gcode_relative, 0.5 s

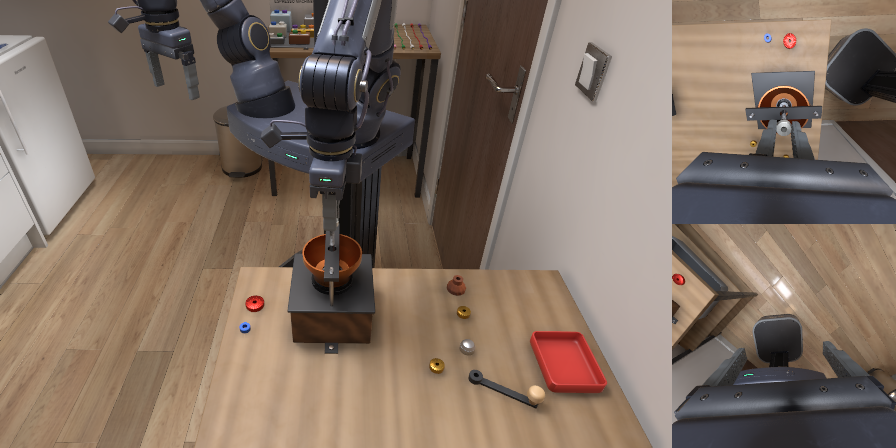R 367 -87 1129, 0 0 -100, 0 -100 0, 110. L 448 400 1050, 0 0 -100, -86 -51 0, 20. Base. Camera 924 778 1500, -63 -49 -61, -61 79 0

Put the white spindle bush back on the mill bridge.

T2 G91 G1 X0.5 Y0.8 Z-41.3 A0.0 B0.2 C21.0 S11.7
